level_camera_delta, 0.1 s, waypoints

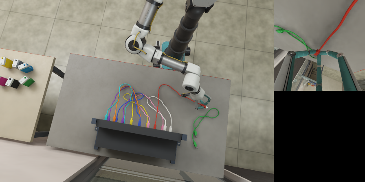R 434 1179 149, 51 81 -30, 48 3 88, 7, tips 0 -20 198, 4 2 198, -5 1 197. Base. Camera 1218, 0 98 20, 100 0 0

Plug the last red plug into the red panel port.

R440460470500538500501t500521493i489486493m510484493 B500500500
